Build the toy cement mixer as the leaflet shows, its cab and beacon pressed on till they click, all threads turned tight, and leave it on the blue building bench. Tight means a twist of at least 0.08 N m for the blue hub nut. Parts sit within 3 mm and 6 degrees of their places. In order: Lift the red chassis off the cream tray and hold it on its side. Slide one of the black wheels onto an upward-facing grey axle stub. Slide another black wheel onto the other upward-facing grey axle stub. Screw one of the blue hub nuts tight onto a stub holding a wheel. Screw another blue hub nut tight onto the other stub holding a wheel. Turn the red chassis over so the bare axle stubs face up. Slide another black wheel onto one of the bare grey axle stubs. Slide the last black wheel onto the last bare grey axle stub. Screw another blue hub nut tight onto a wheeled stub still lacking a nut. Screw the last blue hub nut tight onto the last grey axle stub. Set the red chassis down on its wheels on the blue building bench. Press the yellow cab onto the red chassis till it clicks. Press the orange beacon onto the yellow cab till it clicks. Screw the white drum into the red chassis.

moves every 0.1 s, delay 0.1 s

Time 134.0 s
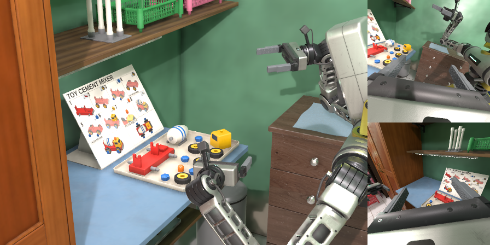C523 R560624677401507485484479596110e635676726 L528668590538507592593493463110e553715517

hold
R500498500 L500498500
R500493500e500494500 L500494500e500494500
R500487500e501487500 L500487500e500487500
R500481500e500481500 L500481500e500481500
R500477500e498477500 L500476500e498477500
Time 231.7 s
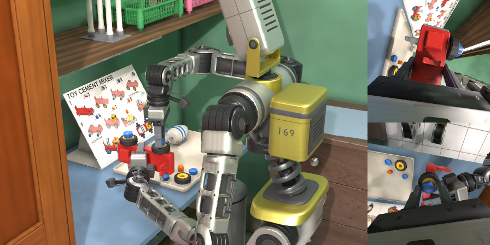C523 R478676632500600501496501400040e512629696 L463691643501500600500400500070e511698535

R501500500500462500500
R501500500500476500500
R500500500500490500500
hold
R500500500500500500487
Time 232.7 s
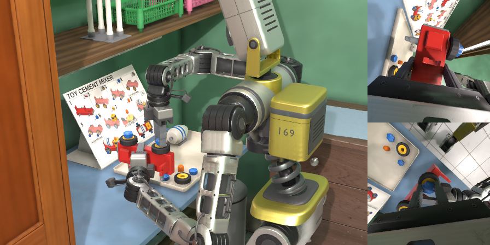C523 R478676632500600500534500406030e512629696 L463691643501500600500400500070e511698535

R500500500500546500500
R500500500500551500500
R500500500500553500500
R500500500500553501500
R500500500500553501500
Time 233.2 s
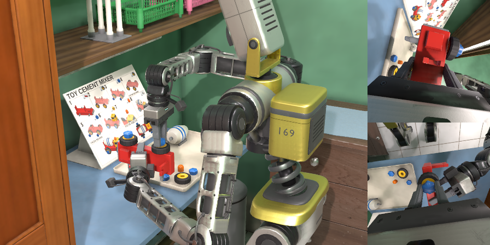C523 R478676632500600501450501413030e512628696 L463691643501500600500400500070e511698535

R500500500500553500500e500501500
R500500500500553500500
R500500500500552501500
R500500500500552501500
R500500500500553501500
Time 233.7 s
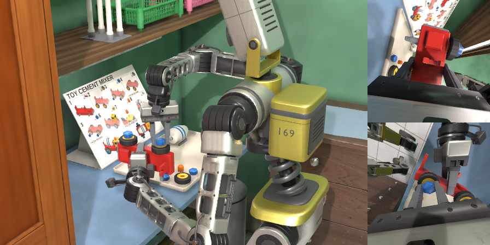C523 R479676632500600501400500492030e512628696 L463691643501500600500400500070e511699535

R500500500500553501500
R500500500500553501500
R500501500500553501500
R499501500500553501500
R499500500500553500500
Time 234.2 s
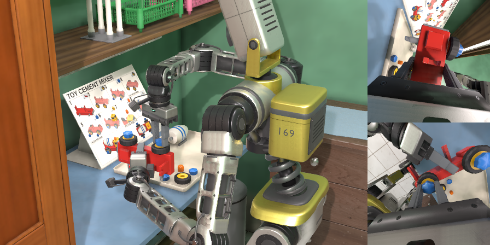C523 R479677632500600500437500578030e512627696 L463691643501500600500400500070e511699535

R499500500500553500500
R500500500500553501500e500500500
R500500500501553501500
R499500500501553500500
R499501500500553500500
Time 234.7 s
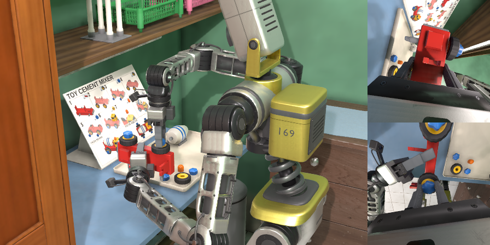C523 R479676632500600500538499592030e512626696 L463691643501500600499400500070e511699535

R500501500500553501500
R500500501500553501500
R500500500500552500500
R499500500500547500500
R500501500500539500500
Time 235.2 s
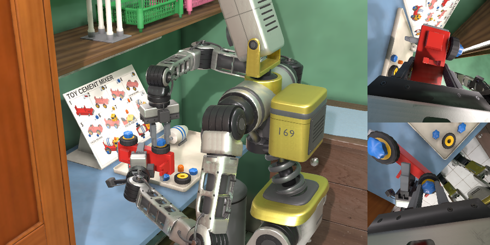C523 R479677632500600500595500532030e512624696 L463691643502500600500400500070e510699535

R500500500500525500500
R500500500500511500500
hold
R500500500500501500494
R500500500500501500513
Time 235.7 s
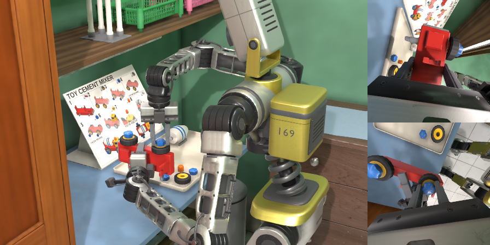C523 R479677632500600500600500503031e512624696 L463691643502500600500400500070e510699535

hold
hold
R500500500500492500500
R500500500500480500500
R500500500500468500500
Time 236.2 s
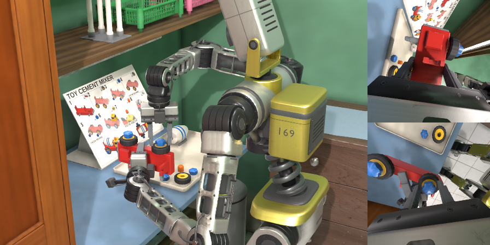C523 R478677632500600500599500511044e512624696 L463691643501500600500400500070e511699535

R500500500500459500500
R500500500500460500500
R500500500500466500500
R501494501500478500500
R502485504500490500500
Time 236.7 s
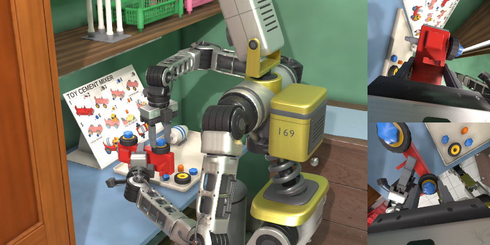C523 R478677632500600500573500569044e512625696 L463691643501500600500400500070e511699535

R505482517501493502500 L500499500500500509500
R508486534502489504500 L500499500500500522500
R511492547503485505500 L500499500500500535500
R513495551503483505525 L500500500500500545500
R514497552503483505500 L500500500500500550500
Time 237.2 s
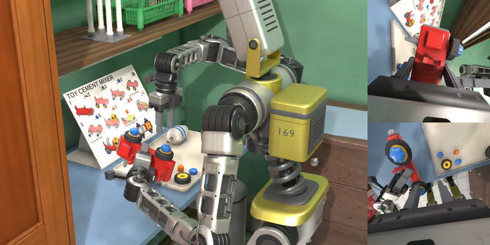C523 R482670648494600503556501583044e519622707 L463691643501500600537407500070e512699536

R514498552503483505500 L500500500500500551500
R513501549503483505500 L501499500500500551500e509503509
R511506544503482505500 L500499500501500552500
R509515536502482505500 L500500500501500552500
R507524528502482506500 L500500500500500551500
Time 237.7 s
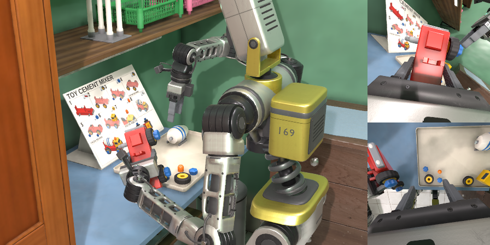C523 R489671674482598504527501596069e541624726 L463691643501500600597477499070e516701540

R504534517502482506500 L500499500500500551500
R501543508501483506500 L500499500500500552500
R500550499500483506500 L500500500500500551500
R501552493500484506500 L500500500500500551500
R504549483500486505500 L500499500501500551500e506503508
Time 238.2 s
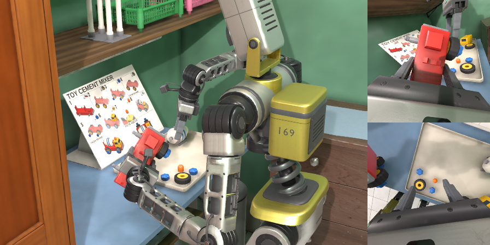C523 R491692679471596498495501600069e555637733 L463691643501501600575566499070e517702542

R507545474500489504500 L500499500501500551500
R508539471500492503500 L500500500500500546500
R508533472500495502500 L500499500500500537500
R506526481499497501500 L504497498501502523500
R503519491 L509495495501505510500
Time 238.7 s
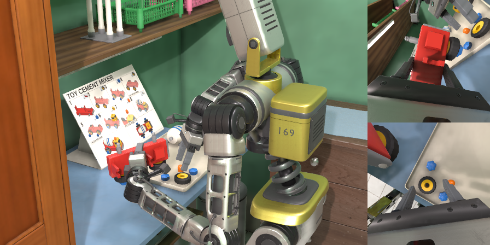C523 R494714666467594493478500598069e553651730 L463691643501500600505600500070e519703545

R501511499 L516492492500508502500
R500505500 L520488490500511500500
L522487489500512500500
L521488489500512500500
L518490491500510500500
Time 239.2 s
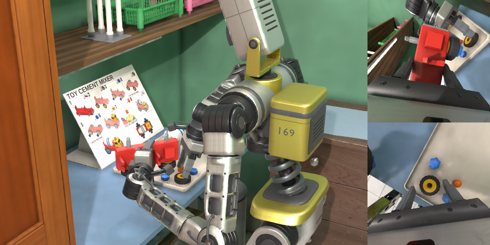C523 R494718665467594492478500598069e552654728 L473686638518500598500600500070e517701540

L512493494500507500500
L506496497
L502498499501501500500
hold
hold
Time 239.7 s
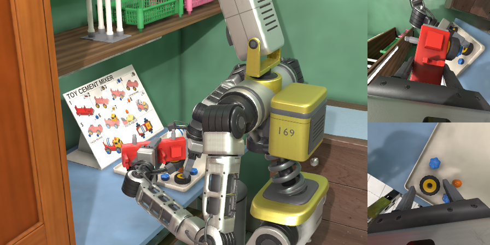C523 R494718665467594492478500598069e552654728 L477683635527500596500600500070e516700537

R500505500
R500510500e499502499
R500514500
R500514500
R500512500
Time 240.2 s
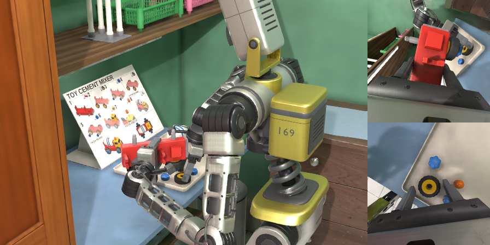C523 R494723665467594492478500598069e552655728 L477683635527500596501600500070e516700537

R500508500
R500504500
hold
hold
R500500500500500500460
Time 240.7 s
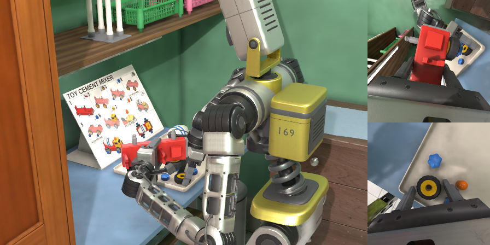C523 R494726665467594492478500598069e552657727 L477683636527500596501600500070e516700537

R500500500500500500460
R500500500500500500460
R500500500500500500490
R500498500500500500490
R500493500500500500490
R500485500
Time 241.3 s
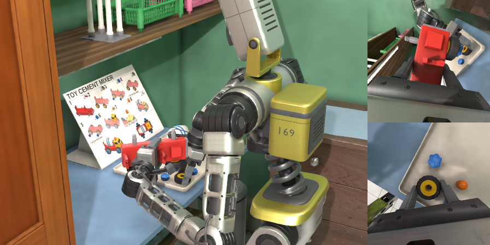C523 R494725665467594492478500598056e552657727 L477683636527500596501600500070e516700537

R502474502501499500500
R505464504501497500500
R506455506500495500500e507471511
R505450505500493500500e507467511
R499448498500491500500e498469505
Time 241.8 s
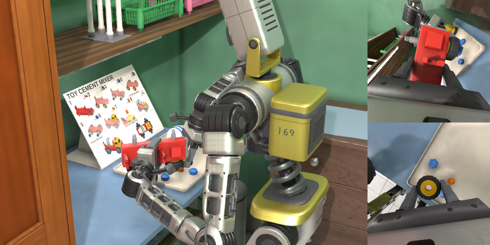C523 R496707667467594491473500596056e554649731 L477683636527500596501600500070e516700537

R492448490500491499500e487471500
R486449484500491499500
R483451482500492500500
R483452481500492500500
R482452481500492500500
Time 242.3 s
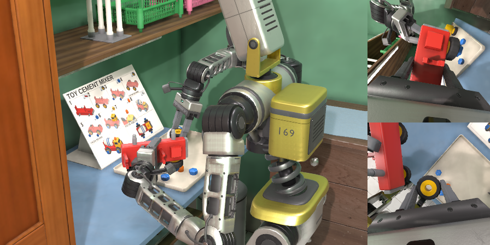C523 R490680660469594486458500591056e547634730 L477683636527500596501600500070e516700537

R480453480500491500500
R478456477500491500500
R474466472500490500500
R470479468500490500500
R469496468499492500500e471493472
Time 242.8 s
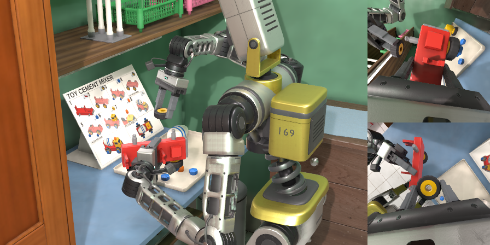C523 R478658648473594481443500582056e532622720 L477683636527500596500600500070e516700537

R472508472499494501500e476500475
R479510479500495501500
R487508487500497501500
R494504494 L500499500500500501500
hold
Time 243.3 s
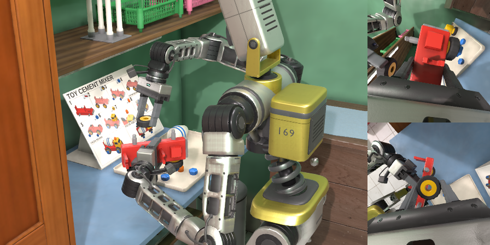C523 R467661636474594478435500576056e520621708 L477683635527500596501600500070e516700537

R500500500500500500500
R500500500
R499500499
R495501496
R490502491
R485502487
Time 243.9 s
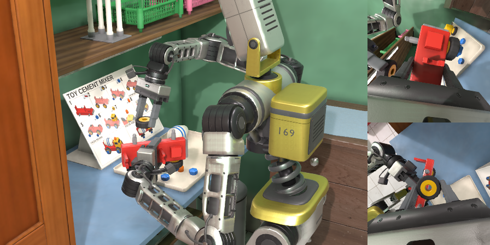C523 R466661635474594478435500576056e519621707 L477683636527500596500600500070e516700537

R484503486
R487505488
R491506492
R495506496
R499505499
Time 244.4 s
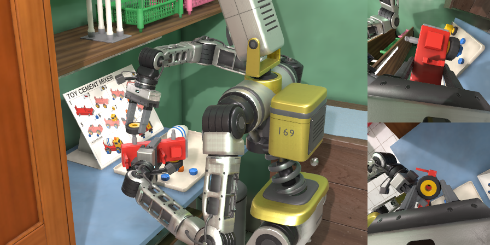C523 R459663629475594478435500576056e514622700 L477683636527500596500600500070e516700537

R500505500
R500505500
R500506500
R501508500
R501510500
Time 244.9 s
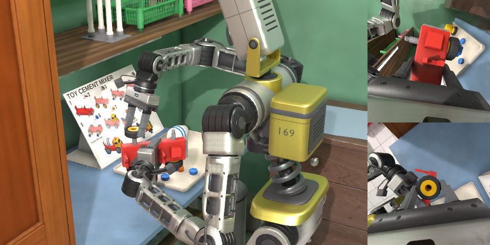C523 R459666629474594478435500576056e514624699 L477683636527500596500600500070e516700537

R500511500
R500510500
R500509500
R500508500
R500506500
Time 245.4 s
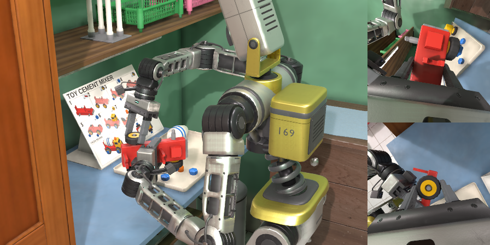C523 R459672629474594478435500576056e514626700 L477683636527500596500600500070e516700537

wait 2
R500500500
hold
R500500500500500500510
R500500500500500500508
hold
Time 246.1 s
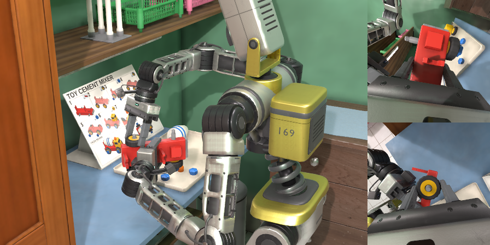C523 R459673629474594478435500576065e514627700 L477683636527500596500600500070e516700537

hold
R501498500
R501489501
R502479503500502500500
R510474514500507500500
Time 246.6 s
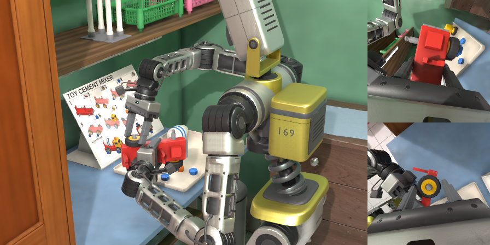C523 R459670629474594478435500576064e514626700 L477683636527500596500600500070e516700537

R520474527500513499500
R527483536500517499500
R529496538500519499510
R529510538501520498500
R529519538500520498500
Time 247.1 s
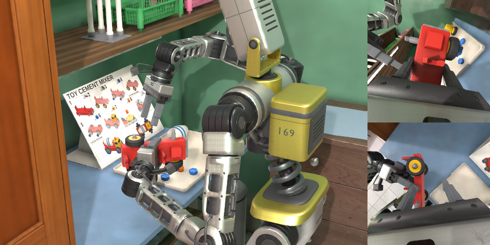C523 R471662645470594486459501591074e524620712 L477683636527500596500600500070e516700537

R529525538500519498500
R530528539500519498500
R530529538500520498500
R530529538500520498500
R529529537500519498500
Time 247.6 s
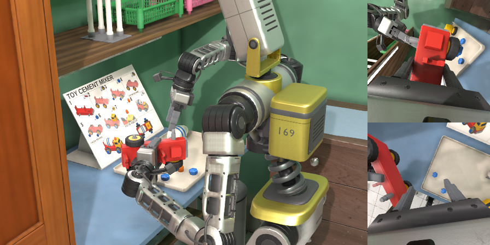C523 R487676665470595497494502600074e541626727 L477683636527500596500600500070e516700537

R529529537500519498500e539510517
R530528538500520498500
R530528538500520498500
R530529538500519498500
R529528538500519499500
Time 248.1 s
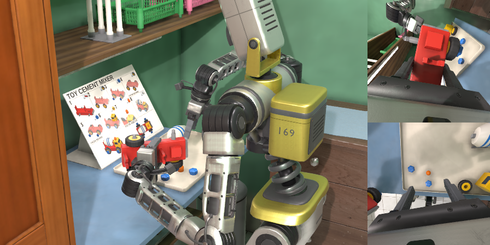C523 R502692686473596506530502595074e563633735 L477683636527500596500600500070e516700537

R530528537500520499500
R530528537500520498500
R530528537501519498500
R529529536501519498500
R525527531500518499500
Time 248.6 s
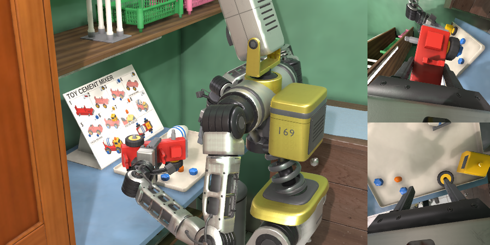C523 R519707705480597515562501579074e587638736 L477683636527500596500600500070e516700537

R520525525500515499500
R512521514500511499500
R505516505500507499500
R501509501500504500500
R500503500
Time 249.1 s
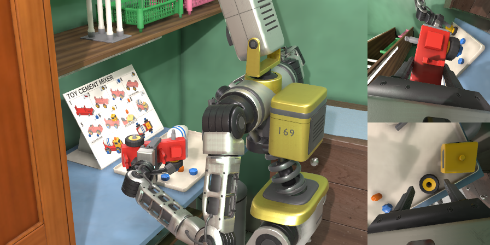C523 R526718714485597519577500563074e595640734 L477683636527500596500600500070e516700537

hold
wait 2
R500505500e495497501
R500511500e495500501
R500514500
R500515499
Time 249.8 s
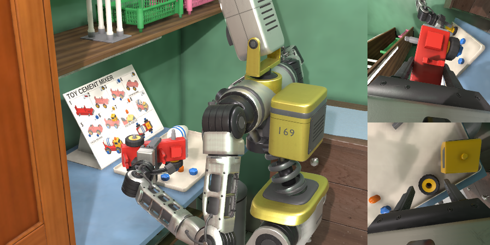C523 R526720714485597519578500563074e593640735 L477683636527500596500600500070e516700537

R500512499
R500508500
hold
hold
R500500500500499500460
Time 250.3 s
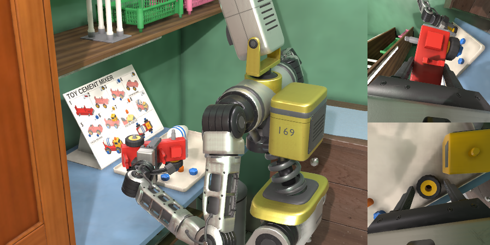C523 R526726714485597519578500563074e592642735 L477683636527500596500600500070e516700537

R500500500500499500460
R500500500500500500460
R500500500500500500490
R500498500500500500490
R500493500500500500490
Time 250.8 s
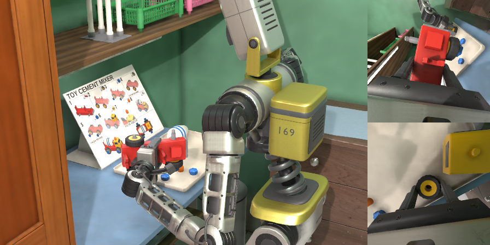C523 R526726714485597519577500563056e592642735 L477683636527500596500600500070e516700537

R500485499
R498477494500496500500
R495471488500491500500
R491471482500486500500
R489475477500483500500
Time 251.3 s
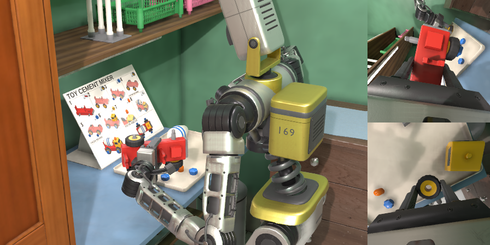C523 R524715711483597517571500570056e593640735 L477683636527500596500600500070e516700537

R488478475500481500500
R488479474500481500500
R488480474500481500500e480494503
R488480475500481500500
R488479475500481500500
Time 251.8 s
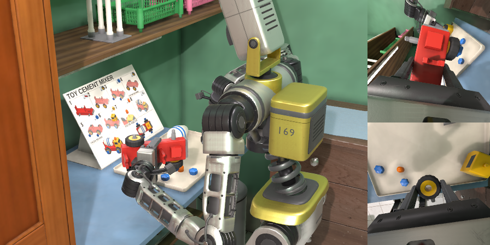C523 R518703697478597511543500590056e586638736 L477683636527500596500600500070e516700537

R489479474500481500500
R489480474500481500500
R489480474499481500500
R489480474499481500500
R489479475500481500500
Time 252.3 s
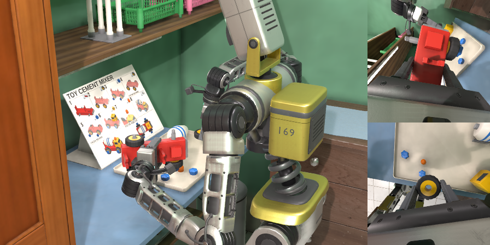C523 R511691682476597501506500600056e571634736 L477683636527500596500600500070e516700537

R488479475500481500500e472487496 Le499500500
R489480474500481500500e473485495
R489480474500481500500
R489479474500482500500
R489479474499482500500
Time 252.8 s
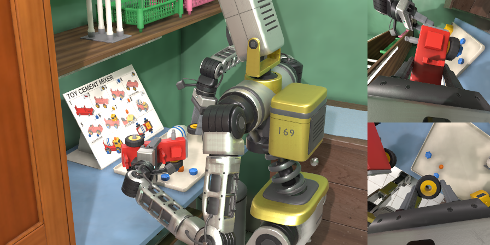C523 R506681670477597494474499597056e559628734 L477683636527500596500600500070e516700537

R490480474499481500500
R490480475500481500500
R489479475500481500500
R489479475500481500500
R490480475500481500500
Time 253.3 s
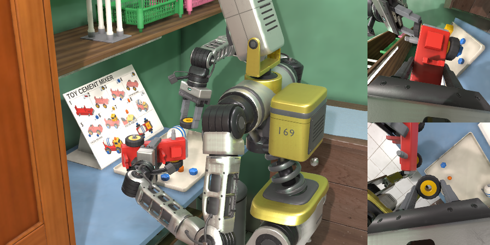C523 R500670656481597486442500582056e545623728 L477683636527500596500600500070e516700537

R491482477500483500500
R493484480499486500500
R495488486499490500500
R496492491500493501500
R498496495500496501500
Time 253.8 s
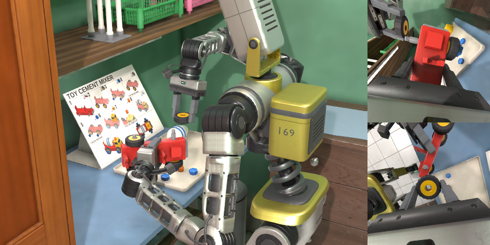C523 R496662646485597481423500564056e535619721 L477683636527500596500600500070e516700537

hold
hold
hold
R495501495
R491502490
R488502485500500499500
